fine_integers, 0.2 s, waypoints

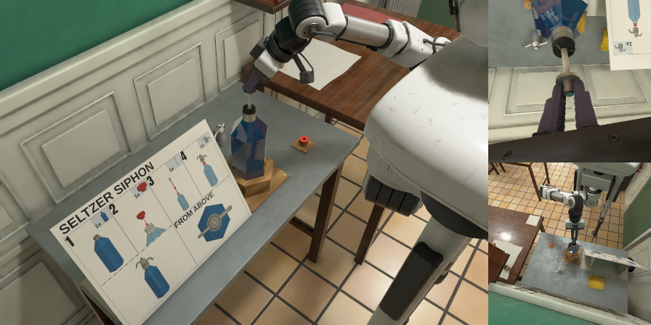R 639 6 1103, 50 21 -84, -40 92 -1, 12. Base. Camera 72 531 1632, 52 -46 -72, -67 -74 -1
63909,579,110288,-5321,25217,1443,1223,0,0,0

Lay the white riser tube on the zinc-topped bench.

63908,578,116387,-5315,25203,1447,17,-5,-20,0
